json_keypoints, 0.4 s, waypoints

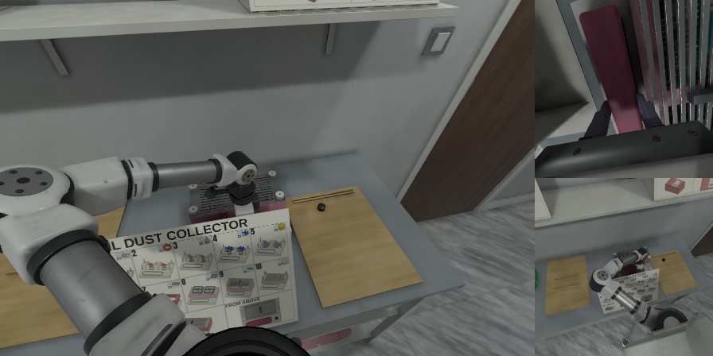R 678 -38 71, 0 3 -100, 100 0 0, 45. Base. Camera 250 -17 672, 70 -15 -70, -21 -98 0
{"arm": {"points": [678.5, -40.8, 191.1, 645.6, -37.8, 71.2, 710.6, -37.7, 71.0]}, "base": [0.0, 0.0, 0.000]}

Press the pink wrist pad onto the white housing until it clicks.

{"arm": {"points": [678.7, -40.8, 188.2, 649.9, -39.6, 68.4, 705.9, -39.4, 68.0]}, "base": [0.1, -0.1, 0.000]}
